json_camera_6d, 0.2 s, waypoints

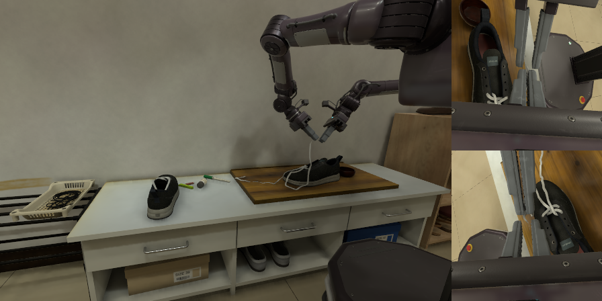R 430 -50 949, -62 78 -10, 1 13 99, 12. L 395 -58 950, 67 74 -9, 3 -14 -99, 2. Base. Camera 808, 2 -97 -25
{"right": {"position": [0.430, -0.050, 0.949], "rotation": [-0.783, -0.616, 0.086, 0.007, 0.130, 0.992], "gripper": 0.012}, "left": {"position": [0.395, -0.058, 0.950], "rotation": [0.741, -0.661, 0.114, 0.028, -0.140, -0.990], "gripper": 0.002}, "base": [0.000, 0.000, 0.000]}

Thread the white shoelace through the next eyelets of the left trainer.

{"right": {"position": [0.441, -0.062, 0.951], "rotation": [-0.780, -0.620, 0.084, 0.001, 0.132, 0.991], "gripper": 0.012}, "left": {"position": [0.396, -0.058, 0.949], "rotation": [0.738, -0.665, 0.111, 0.026, -0.137, -0.990], "gripper": 0.003}, "base": [0.000, 0.000, 0.000]}
